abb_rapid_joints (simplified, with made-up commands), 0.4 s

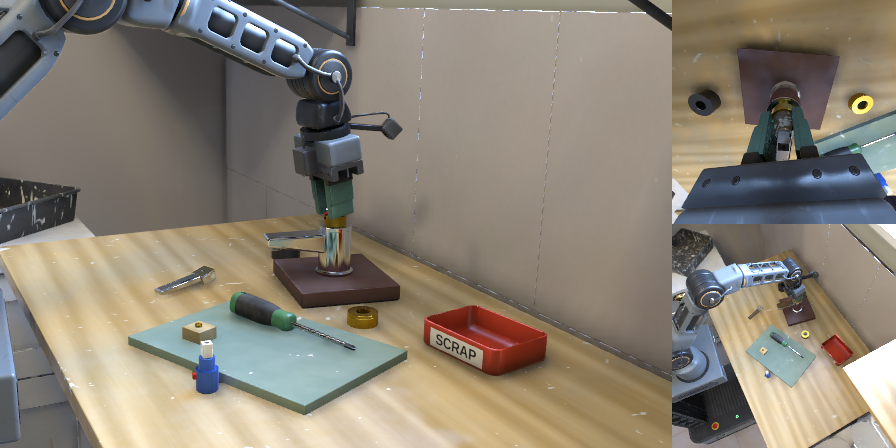R joints -9 37 76 0 57 0, 625 90 973, 16 2 -99, 15 -99 0, 22. Torso joints 468. Camera 154 -977 1244, 39 89 -25, 92 -40 2
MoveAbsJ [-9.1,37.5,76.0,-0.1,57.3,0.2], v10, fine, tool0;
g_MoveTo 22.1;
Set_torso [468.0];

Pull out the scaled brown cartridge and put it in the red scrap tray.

MoveAbsJ [-8.9,28.9,92.2,0.8,33.2,-1.0], v200, fine, tool0;
g_MoveTo 13.0;
